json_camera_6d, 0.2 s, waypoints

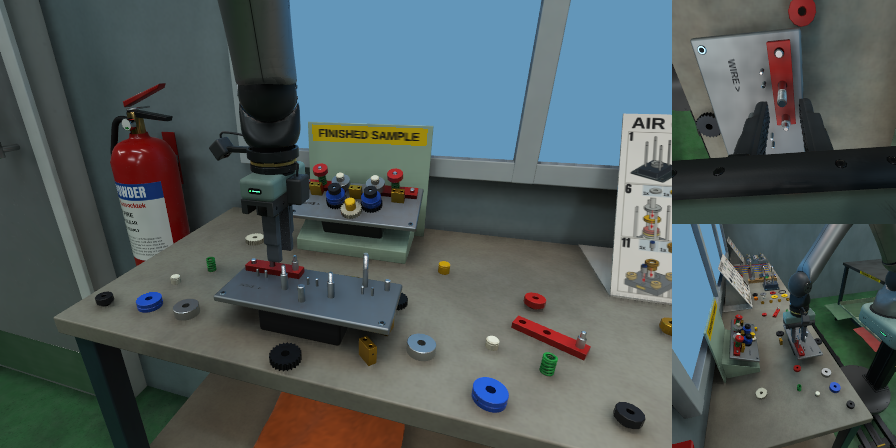R -83 36 560, 1 92 39, 31 -38 87, 28. Base. Camera 345, -1 -92 -39
{"arm": {"position": [-0.083, 0.036, 0.560], "rotation": [-0.950, -0.112, 0.291, 0.312, -0.377, 0.872], "gripper": 0.028}, "base": [0.000, 0.000, 0.000]}

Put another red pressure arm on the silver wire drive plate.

{"arm": {"position": [-0.080, -0.001, 0.544], "rotation": [-0.949, -0.114, 0.294, 0.315, -0.377, 0.871], "gripper": 0.036}, "base": [0.000, 0.000, 0.000]}
